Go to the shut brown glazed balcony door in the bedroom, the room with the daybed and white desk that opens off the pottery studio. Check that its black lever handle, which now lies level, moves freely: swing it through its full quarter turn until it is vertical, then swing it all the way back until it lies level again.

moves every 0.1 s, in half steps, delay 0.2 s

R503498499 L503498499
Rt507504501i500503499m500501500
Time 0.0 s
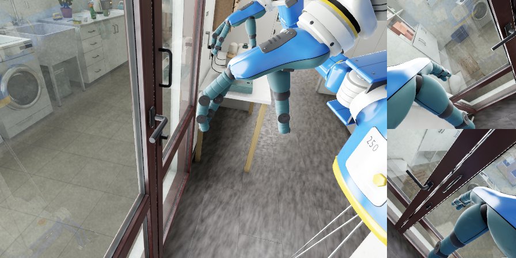C533 R533544425500600500400500506096t515488623i521606624m504606625e601537482 L521544323500600500600500494096t515512623i521394624m504394625e570526247

Rt537527501i501509496m500509499
Rt558557487i503525486m500522495
Rt552583467i505531479m500539482
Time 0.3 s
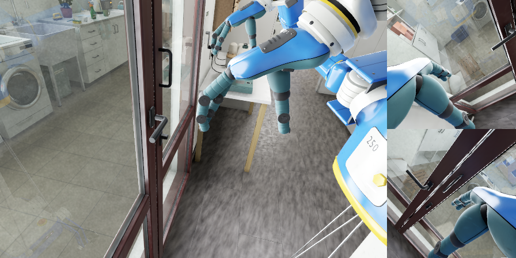C533 R533544425500600500400500506096t516489623i521606624m504606625e601537482 L521544323500600500600500494096t515512623i521394624m504394625e570526247

Rt513590452i505531475m500536479
Rt487565462
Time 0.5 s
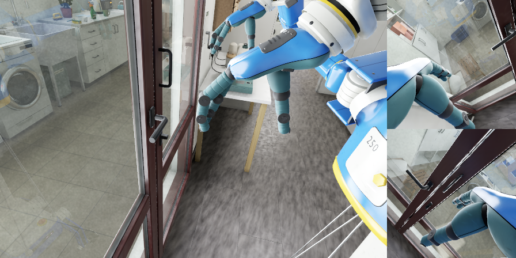C533 R533544425500600500400500506090t549509624i522614621m504616624e601537482 L521544323500600500600500494096t515512623i521394624m504394625e570526247

Ri501505495m500508493
Ri500497502m501500500
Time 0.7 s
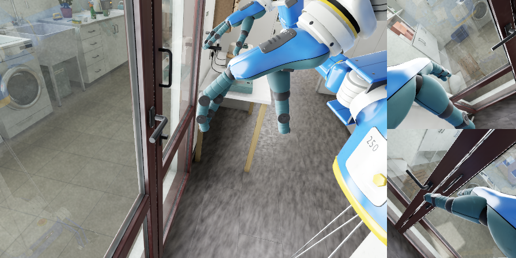C533 R533544425500600500400500506058t580567597i526637605m504643611e601537482 L521544323500600500600500494096t515512623i521394624m504394625e570526247

Ri498478515m501488509
Rt501498501i497456514m501464515
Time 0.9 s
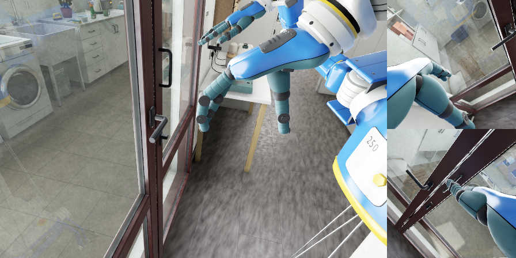C533 R533544425500600500400500506035t564598578i527644597m504651604e601537482 L521544323500600500600500494096t515512623i521394624m504394625e570526247

Rt504496503i497447504m500446509
Rt505495504i498459494m500452500
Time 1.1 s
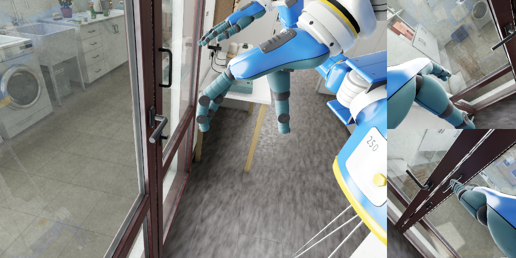C533 R533544425500600500400500506026t560601576i526637604m504648607e601537482 L521544323500600500600500494096t515512623i521394624m504394625e570526247

Rm500467492
hold
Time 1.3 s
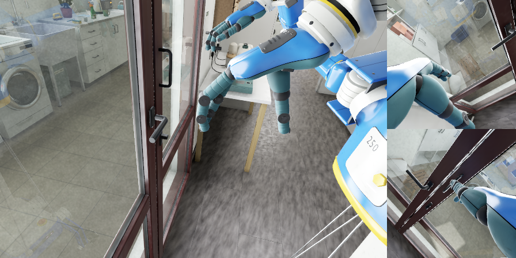C533 R533544425500600500400500506000t561599577i524601614m505617619e601537482 L521544323500600500600500494096t515512623i521394624m504394625e570526247

Ri500498498
hold
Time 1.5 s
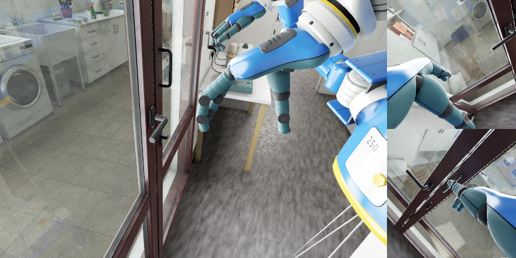C533 R533544425500600500400500506000t564596580i523582606m505590614e601537482 L521544323500600500600500494096t515512623i521394624m504394625e570526247

R498500492
R489508483500500504500
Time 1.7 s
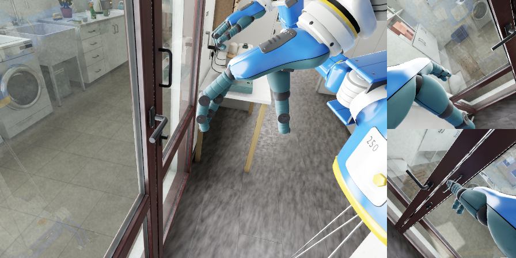C533 R533544425500600500400500506000t564596580i523581605m505584611e601537482 L521544323500600500600500494096t515512623i521394624m504394625e570526247

R473520465501498507500
R458534448501498512500
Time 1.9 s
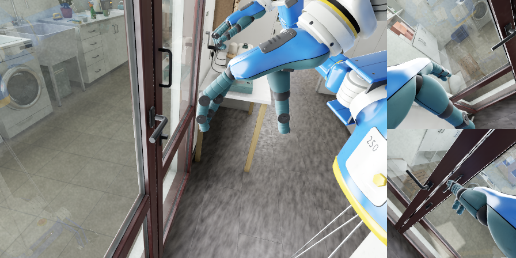C533 R532544425500600500400500506000t564596580i523580605m505584611e600537482 L521544323500600500600500494096t515512623i521394624m504394625e570526247

R446542435500498513500
R442544430499498515500
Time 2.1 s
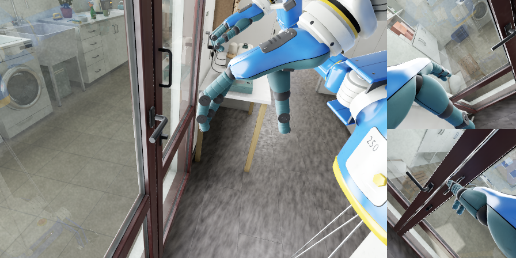C533 R530546422498600500400498506000t564596580i523580605m505584611e598538481 L521544323500600500600500494096t515512623i521394624m504394625e570526247

R443544429499498515500
R445544430500498516500
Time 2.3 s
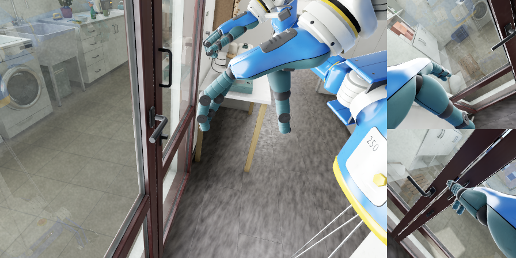C533 R524550416494600500400494505000t564596580i523580605m505584611e592540479 L521544323500600500600500494096t515512623i521394624m504394625e570526247

R444544431500498516500
R444546431500498516500
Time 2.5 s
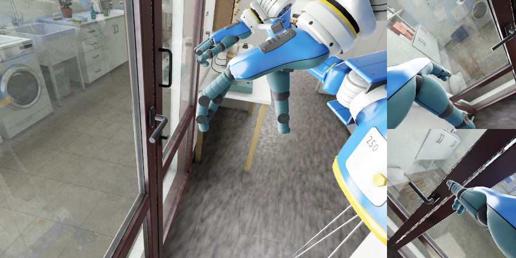C533 R518555409489599500401489505000t564596580i523580605m505584611e585543476 L521544323500600500600500494096t515512623i521394624m504394625e570526247

R443546433499498515500
R442548435499498515500
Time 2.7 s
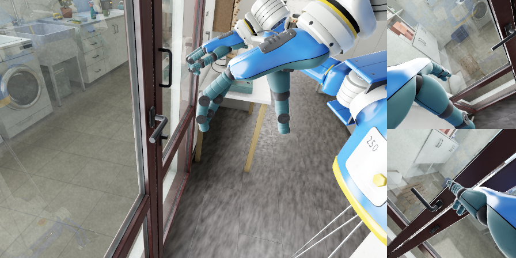C533 R512560402484599500401484504000t564596580i523580605m505584611e579545472 L521544323500600500600500494096t515512623i521394624m504394625e570526247

R441548437499498515500
R441550437500498516500e453534452
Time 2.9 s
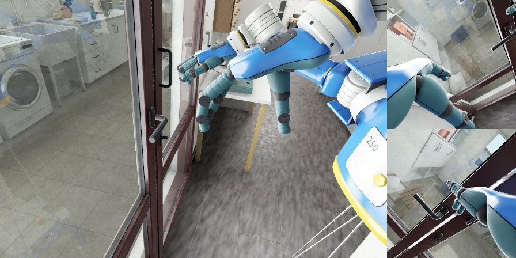C533 R506564396479598500402479503000t564596580i523580605m505584611e573549468 L521544323500600500600500494096t515512623i521394624m504394625e570526247

R441552441500498516500e460532456
R441554446500498516500
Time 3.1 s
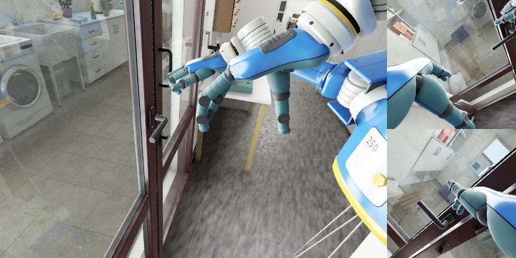C533 R499569389474597499403474503000t564596580i523580605m505584611e568552463 L521544323500600500600500494096t515512623i521394624m504394625e570526247

R441556453499496515500
R444556461500498513500
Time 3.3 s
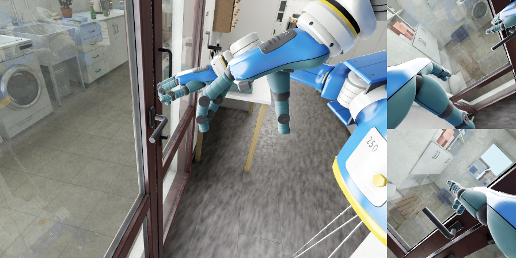C533 R493575383469595499405469502000t564596580i523580605m505584611e564555459 L521544323500600500600500494096t515512623i521394624m504394625e570526247

R454548475501498512500
R469534490500498509500
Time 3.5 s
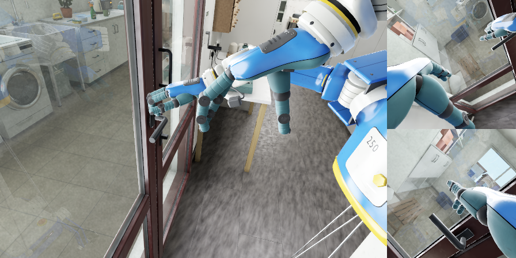C533 R487581378465594499406465501000t564596580i523580605m505584611e561559455 L521544323500600500600500494096t515512623i521394624m504394625e570526247

R487518500
hold
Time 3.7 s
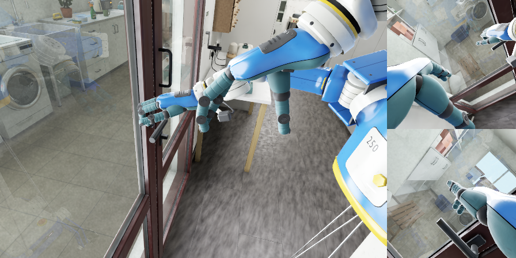C533 R481586375461592499408461501000t564596580i523580605m505584611e559563451 L521544323500600500600500494096t515512623i521394624m504394625e570526247

hold
hold
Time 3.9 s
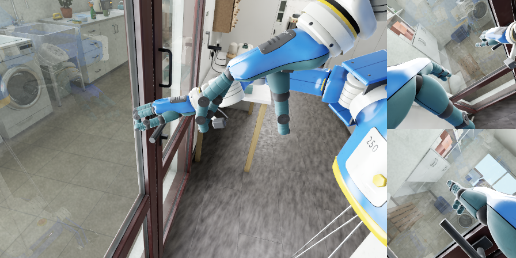C533 R479589375460591499409460500000t564596580i523580605m505584611e559565451 L521544323500600500600500494096t515512623i521394624m504394625e570526247

R502496501
hold
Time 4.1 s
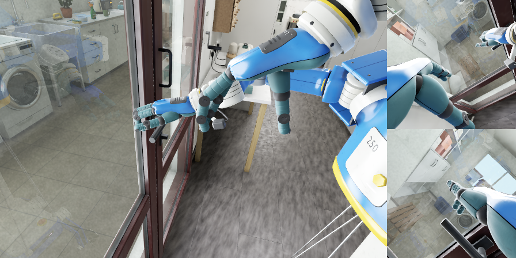C533 R479589375459591498409459500000t564596580i523580605m505584611e559565451 L521544323500600500600500494096t515512623i521394624m504394625e570526247

hold
R504494502
R504492502
hold
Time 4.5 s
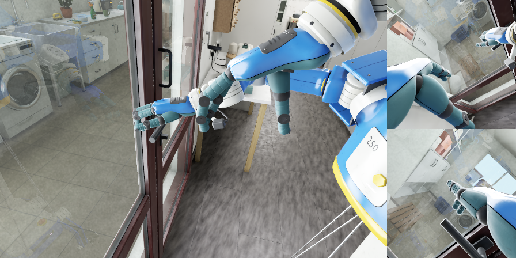C533 R479589375459591498409459500000t564596580i523580605m505584611e559565451 L521544323500600500600500494096t515512623i521394624m504394625e570526247

hold
hold
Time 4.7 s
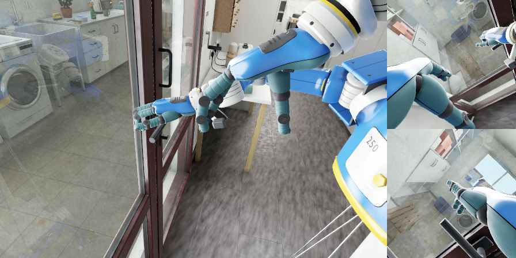C533 R479588375459591498409459500000t564596580i523580605m505584611e559565451 L521544323500600500600500494096t515512623i521394624m504394625e570526247

R498512504
R497526505499502502500
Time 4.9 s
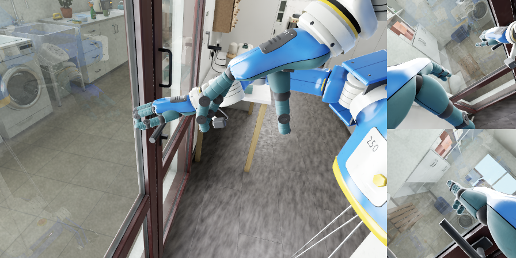C533 R479588375459591498409459500000t564596580i523580605m505584611e559565451 L521544323500600500600500494096t515512623i521394624m504394625e570526247

R495542504
R496550503e501520498
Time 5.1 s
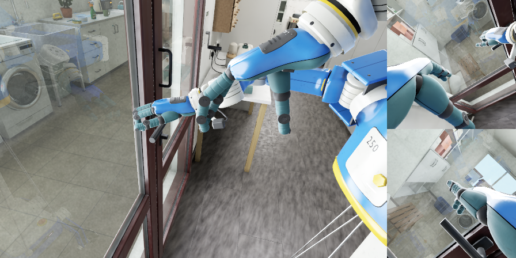C533 R479590375459591498409459500000t564596580i523580605m505584611e559565451 L521544323500600500600500494096t515512623i521394624m504394625e570526247

R496552503e504522502
R498544504
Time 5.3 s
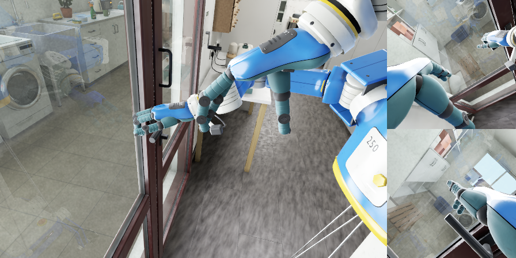C533 R478594375459591498409459501000t564596580i523580605m505584611e559568451 L521544323500600500600500494096t515512623i521394624m504394625e570526247

R496536503
R496524503i500487493m500486492
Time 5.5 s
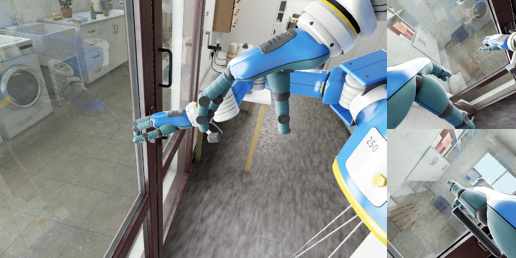C533 R477599376459591498409459501000t564596580i523580605m505584611e559569451 L521544323500600500600500494096t515512623i521394624m504394625e570526247

R496514503
R497508501i500487492m500486492
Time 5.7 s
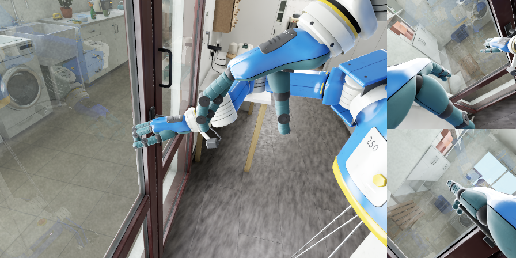C533 R477603376459591498409459501000t564596580i523580604m505584611e559572451 L521544323500600500600500494096t515512623i521394624m504394625e570526247

Ri499490491m500488490
R502500501i499491491m500490490
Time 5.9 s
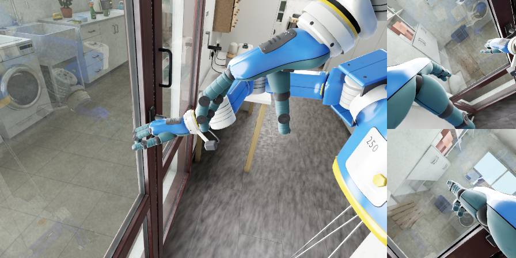C533 R476605376459591498409459501000t564596580i523569598m505572604e560573451 L521544323500600500600500494096t515512623i521394624m504394625e570526247

Ri500492490m500491489
Ri500493490m500493489
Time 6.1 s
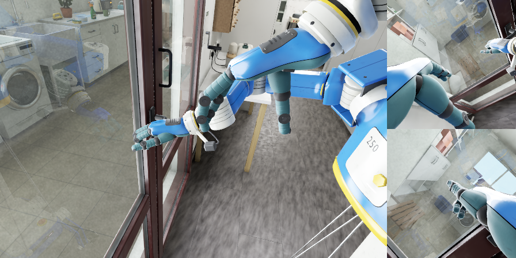C533 R476605376459591498409459501000t564596580i522563593m505565599e559573451 L521544323500600500600500494096t515512623i521394624m504394625e570526247

Ri500494490m500493489
Ri500494489m500493488
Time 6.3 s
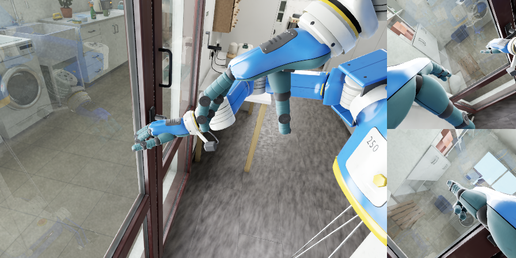C533 R476605376459591498409459501000t564596580i523558587m505560592e560573451 L521544323500600500600500494096t515512623i521394624m504394625e570526247

Ri500494489m500493488
Ri500495489m500494488
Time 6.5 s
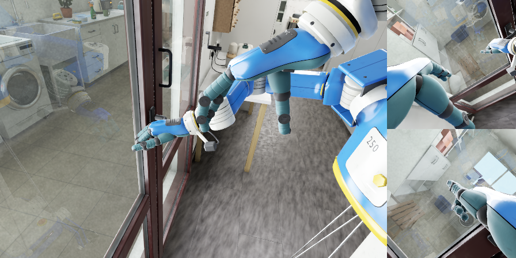C533 R476605376459591498409459501000t564596580i522554581m505555585e560573451 L521544323500600500600500494096t515512623i521394624m504394625e570526247

Ri500500501m501500500
R501502503505500498500i500501500m500501500
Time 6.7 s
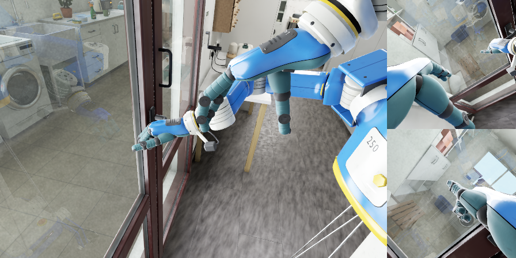C533 R476605376459591498409459501000t564596580i522551574m505551577e560573451 L521544323500600500600500494096t515512623i521394624m504394625e570526247

R501510507513500498500i500500499m500500499
R500522513523500494500i500500499m499500499
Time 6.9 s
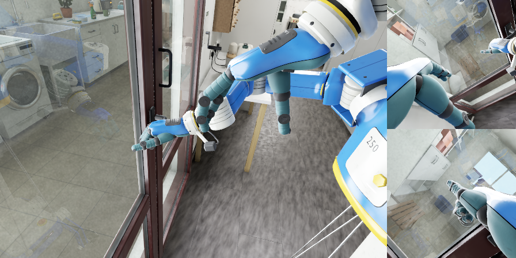C533 R476605376459591499409459501000t565596580i522550572m505550575e560573451 L521544323500600500600500494096t515512623i521394624m504394625e570526247

R500532521532500492500i500500499m500500498
R500536525537500490500i500500498m500500498
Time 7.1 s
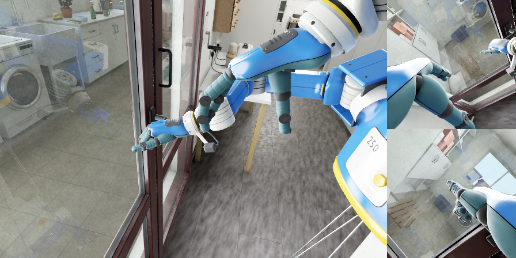C533 R476606377459591503409459499000t565596580i522550571m505550574e559573450 L522544323500600500600500494096t515512623i521394624m504394625e570526247

R500536530540500489500m500500497
R498536533541502490500i500500497m500500497e485484476
